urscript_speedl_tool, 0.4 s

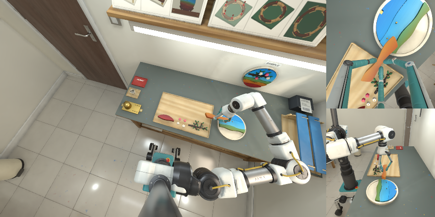R 410 855 252, 0 100 1, -21 1 -98, 21, tips 0 -20 199, 12 9 198, -12 9 198. Base. Camera 944, -1 93 36, 100 1 0

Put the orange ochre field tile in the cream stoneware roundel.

speedl(in_tool([0.225, 0.117, 0.024, 0.01, -0.02, -0.02]), a=5)
rq_move(246)
set_thumb([0.000, 0.000, 0.000])
set_index([0.000, 0.000, 0.000])
set_middle([0.000, 0.000, 0.000])
set_base([0.000, 0.000, 0.000])
